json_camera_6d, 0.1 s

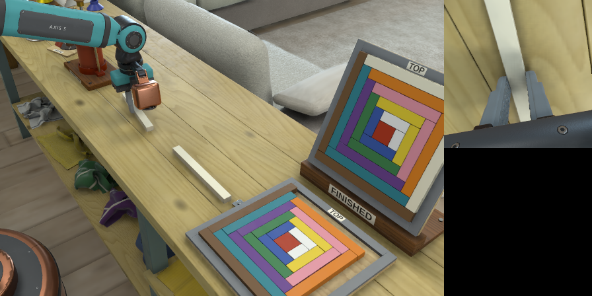R -251 -121 1333, 1 80 60, 88 -29 37, 21. Base. Camera 719, -1 -80 -60
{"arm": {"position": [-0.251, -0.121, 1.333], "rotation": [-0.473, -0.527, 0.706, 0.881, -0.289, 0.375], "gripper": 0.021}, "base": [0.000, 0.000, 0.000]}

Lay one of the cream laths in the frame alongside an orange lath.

{"arm": {"position": [-0.251, -0.121, 1.332], "rotation": [-0.473, -0.523, 0.709, 0.881, -0.294, 0.371], "gripper": 0.000}, "base": [0.000, 0.000, 0.000]}
